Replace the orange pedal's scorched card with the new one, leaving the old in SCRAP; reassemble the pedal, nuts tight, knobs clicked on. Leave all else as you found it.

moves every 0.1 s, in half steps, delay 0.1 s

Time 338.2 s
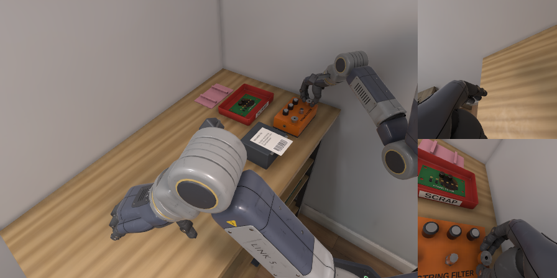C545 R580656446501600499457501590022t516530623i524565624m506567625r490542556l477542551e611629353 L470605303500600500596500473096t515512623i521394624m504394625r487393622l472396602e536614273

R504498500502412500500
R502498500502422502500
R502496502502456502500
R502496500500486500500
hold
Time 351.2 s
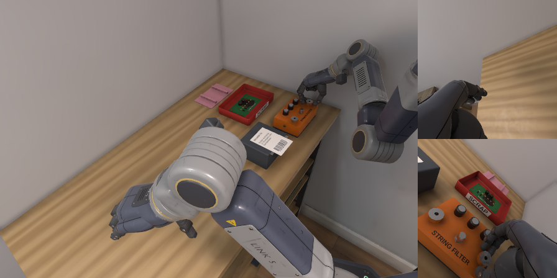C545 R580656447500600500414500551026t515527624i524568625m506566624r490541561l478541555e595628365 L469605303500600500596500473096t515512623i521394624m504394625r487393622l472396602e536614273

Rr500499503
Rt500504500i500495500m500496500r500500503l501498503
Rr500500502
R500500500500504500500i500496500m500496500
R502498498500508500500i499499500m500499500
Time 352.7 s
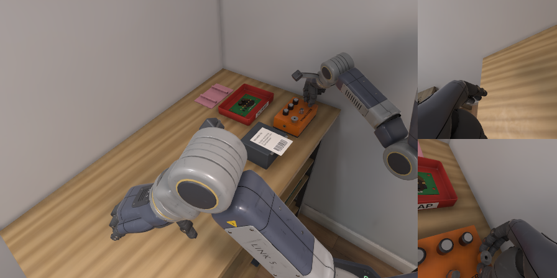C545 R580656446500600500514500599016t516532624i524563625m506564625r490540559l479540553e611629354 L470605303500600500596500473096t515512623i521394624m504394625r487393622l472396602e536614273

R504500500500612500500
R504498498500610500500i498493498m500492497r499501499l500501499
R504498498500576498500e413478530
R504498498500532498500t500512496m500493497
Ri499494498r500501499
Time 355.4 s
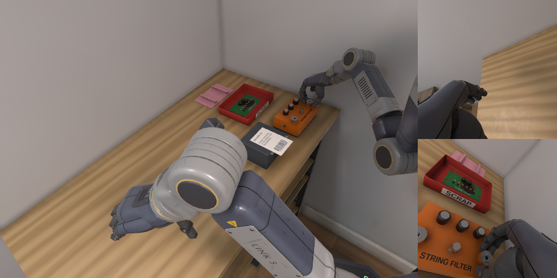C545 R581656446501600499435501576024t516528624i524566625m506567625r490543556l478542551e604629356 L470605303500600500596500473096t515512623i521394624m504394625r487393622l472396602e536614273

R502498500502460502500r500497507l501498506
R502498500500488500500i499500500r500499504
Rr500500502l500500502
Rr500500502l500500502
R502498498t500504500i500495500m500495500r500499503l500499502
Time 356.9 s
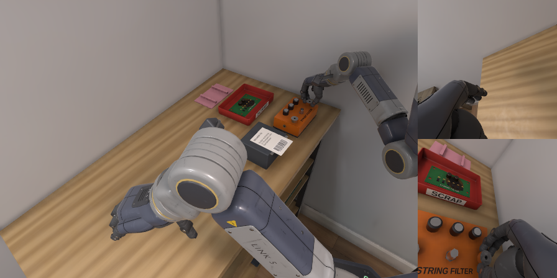C545 R581656446500600500464500593016t515532624i524563625m506563625r490540562l479540556e613629352 L470605303500600500596500473096t515512623i521394624m504394625r487393622l472396602e536614273

R502500498500596500500t501513496i498491497m500492497l500501498
R502498498500602500500r500501497l500501498
R502498498500606500500t501512496l500501498
R502500500500610500500m500493497l500501498
R502498500500608500500t500510497i499493498m500494498r499501499
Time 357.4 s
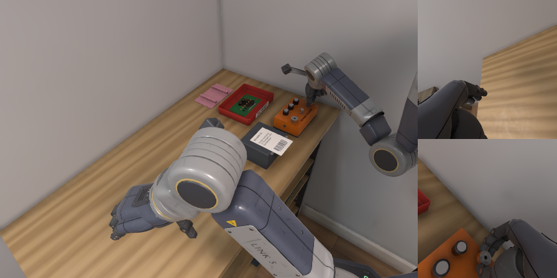C545 R580656446500600500553500585016t516532624i524563625m506563625r490541557l478541552e602629357 L469605303500600500596500473096t515512623i521394624m504394625r487393622l472396602e536614273

R502498498500572498500t500509498i499494499m500495499l500501499
R502498498500528498500r500501499
Rm500495498r500502499
hold
Rt501507498i499496498m500496498r500501500
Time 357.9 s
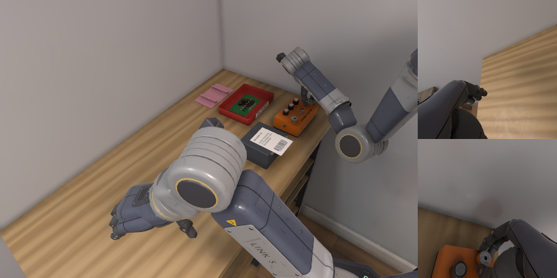C545 R580656446501600500589500545017t515531624i524563626m506563626r490542556l478542551e586626364 L470605303500600500596500473096t515512623i521394624m504394625r487393622l472396602e536614273

R502498498500496500500t500503499i499498499m500499499r500499500
R502498498500486500500t500499500i500501500m500501500
R504500496500452500500t500498500i500502500m500502500
R504500496500414502500t500497500i500503500m500503500
R502498498500394502500t499497500i500503500m500503500
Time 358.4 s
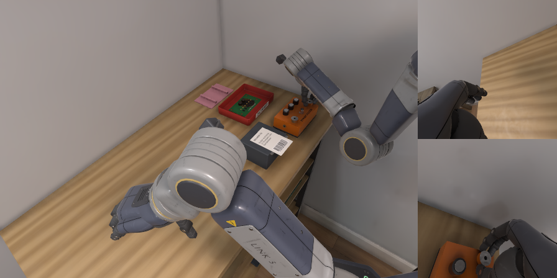C545 R580656446501600500580500559020t515529624i524564626m506564625r490542556l478542551e591628362 L469605303500600500596500473096t515512623i521394624m504394625r487393622l472396602e536614273

R502498498500390500500
R502498498500396500500t500499500i500502500m500502500r500500503l500498504
R502498500500404502500m500501500r500499504l500499503
R502498500502408502500l500500503
R502498500502414502500r500500503l500500503
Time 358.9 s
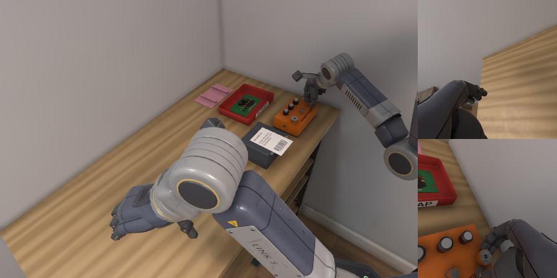C545 R581656446501600499496501600027t515527624i524568625m506568625r490542559l478541553e613629353 L470605303500600500596500473096t515512623i521394624m504394625r487393622l472396602e536614273

R504498500500418502500i500499500r500500504l500500502
R504498500500418500500l501498503
R502498500500416500500l501499503
R500498500500422500500r500500502l501499503
R500498502502452502500
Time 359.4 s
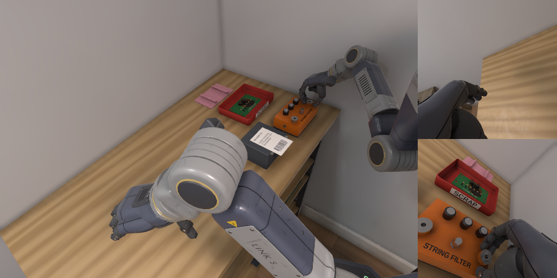C545 R581656446501600500426501567026t515527624i524567625m506568625r490541563l478539558e601629359 L470605303500600500596500473096t515512623i521394624m504394625r487393622l472396602e536614273

R502498500
Rr500499501
R504498496500500498500
hold
hold
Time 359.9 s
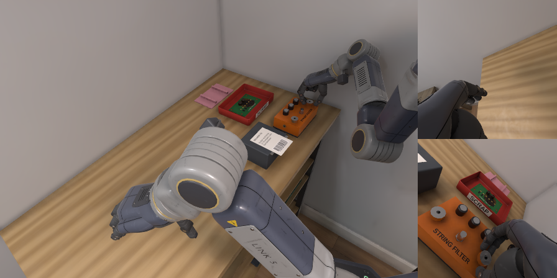C545 R581656446500600500413500550026t515527624i524567625m506568625r490540566l479539559e595628365 L470605303500600500596500473096t515512623i521394624m504394625r487393622l472396602e536614273

hold
Ri500499500m500499500
R500498500t500504500i500495500m500495500
R500498500500502500500m500495500
R502498498500508500500t500504500m500496500
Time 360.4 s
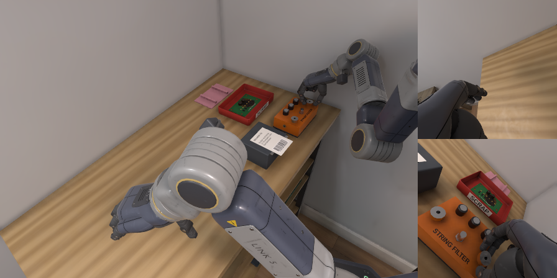C545 R581656446501600500414500550022t515528624i524565626m506565626r490540566l479539559e595628365 L470605303500600500596500473096t515512623i521394624m504394625r487393622l472396602e536614273

R502498498500518500500t500503499i499498499m500498499
R502500498500544500500t501510497i498495498m500496497r500500498l500500498
R502500496500570500500t502516495i498492497m500493496r500500497l501500497
R502498496500582500500r500500497
R502498498502584502500i499492498m500493498r500500497l501501497
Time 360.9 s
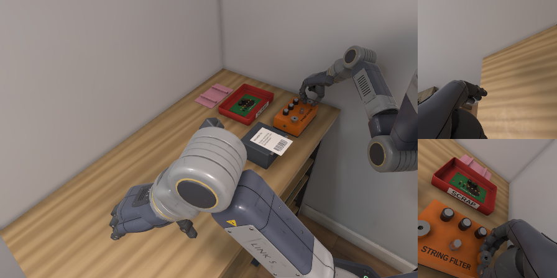C545 R581656446501600499440501580017t514531623i523563625m506564624r490540563l479539557e604629356 L470605303500600500596500473096t515512623i521394624m504394625r487393622l472396602e536614273

R500498498502584502500i499491498r500500497
R500498498502588500500t503514496r500500497l500500498
R500498498500594500500m499492497r500500497l500500498
R500500498500600502500
R500500500500606500500t503514496r500501498l500501498
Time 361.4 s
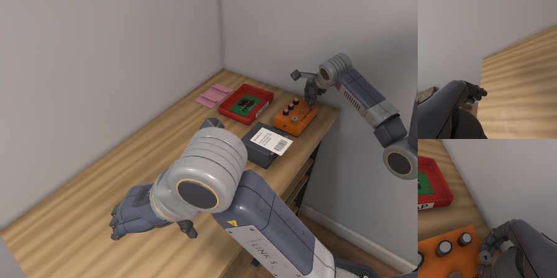C545 R580656446500600500519500598017t514531624i524563625m506563625r490540559l479540554e612629353 L470605303500600500596500473096t515512623i521394624m504394625r487393622l472396602e536614273

R500498500500610500500
R500498500500610500500
R500498500500586500500t503514496m500494498r499501499l500501499
R502498498500542500500
R502498498t503513496i499493498m500495498r500501499l500501499
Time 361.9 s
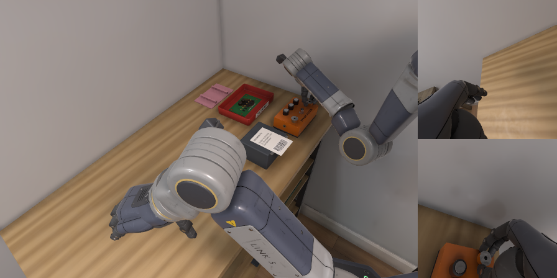C545 R580656446501600501588499547017t514531624i524563625m506563625r490541557l478541552e588627363 L469605303500600500596500473096t515512623i521394624m504394625r487393622l472396602e536614273

R502498498498502500500t503512497r500501499
hold
Rt503511497i499494498r500501499
R502498498500496500500t501506499i499497499m500498499
R502498498500492502500t499500500i500499500m500500501r500499500
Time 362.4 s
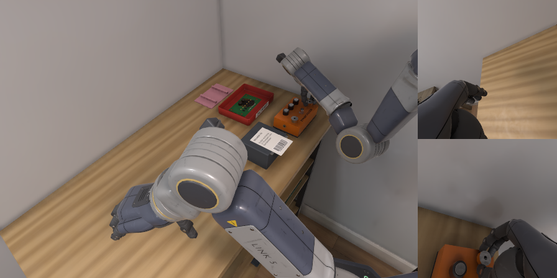C545 R580656446501600500589499546017t515531624i524563625m506563625r490543556l478542551e586626364 L470605303500600500596500473096t515512623i521394624m504394625r487393622l472396602e536614273

R502500498500466502500t500499500i500501500m500501500r500499501
R502500498500426500500t500498500i500503500m500503500
R502500498500398500500t500497500
R504498498500390500500m500502500
R504498498500394500500t500499500i500502500m500501500l500500501
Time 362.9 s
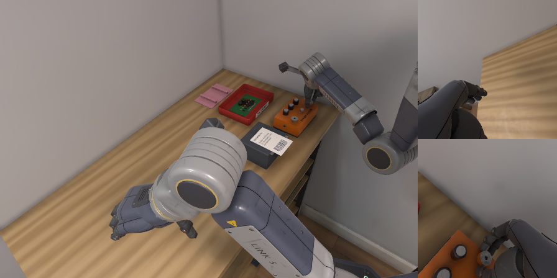C545 R580656446500600500547500588024t514527624i524566626m506566625r490542557l478542551e601629358 L470605303500600500596500473096t515512623i521394624m504394625r487393622l472396602e536614273

R502498498500402500500r500499504l500499501
R502498500500408500500t501500500i500501500m500501500l501498505
R504500500500414502500l500499503
R504500500500418502500r500500502
R502500500500418500500t500499500r500500502l500500502
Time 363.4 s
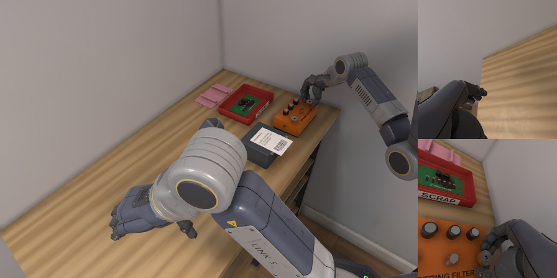C545 R581656446500600500461500592026t515527624i524568626m506567625r490541561l478540555e613629352 L470605303500600500596500473096t515512623i521394624m504394625r487393622l472396602e536614273

R502498500500416500500
R502498500500416500500r500500502
R500498500500442500500r500500502l500500502
R500498500502476500500r500500502
Rr500500502
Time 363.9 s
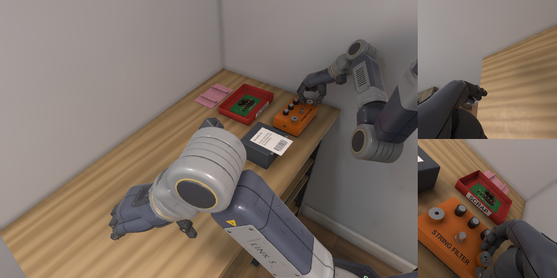C545 R580656447500600500414500550027t515526624i524568626m506567625r490541564l478540558e595628364 L469605303500600500596500473096t515512623i521394624m504394625r487393622l472396602e536614273

R504498496500500500500r500500502
Rl501499501
Rt500502500i500496500m500497500
Rt500504500i500494500m500495500l501499501
R502498498500502500500t500504500
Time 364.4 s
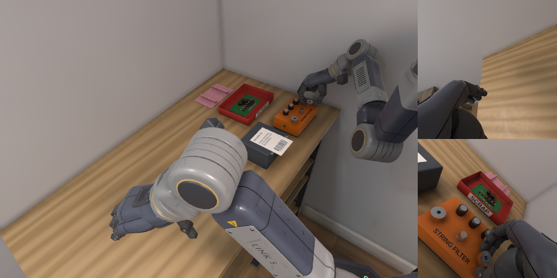C545 R581656446500600500413500550024t515527624i524566626m506566626r490541566l479539559e595628365 L470605303500600500596500473096t515512623i521394624m504394625r487393622l472396602e536614273

R504500498500506500500t500501500i499498500m500499500
R504502498500514500500t501506498i499497498m500497498r500500499l500500499
R504502496500538500500t501514496i499493498m500493497r500500497l500500497
R504502498500566500500t502517494i499491497m500491496
R504500498500580500500r500500497l501500497
